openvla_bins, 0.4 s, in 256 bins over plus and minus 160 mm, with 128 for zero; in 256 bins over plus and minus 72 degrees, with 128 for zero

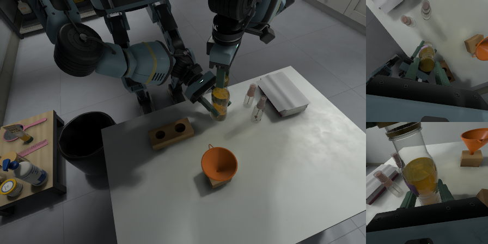R 128 -48 641, 68 72 -10, -70 61 -36, 49. L 112 -123 542, 9 56 82, -41 77 -49, 37. Base. Camera 565, -8 -57 -82

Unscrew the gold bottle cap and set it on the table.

128 128 128 128 128 128 104 128 126 126 124 98 84 72 128 128 128
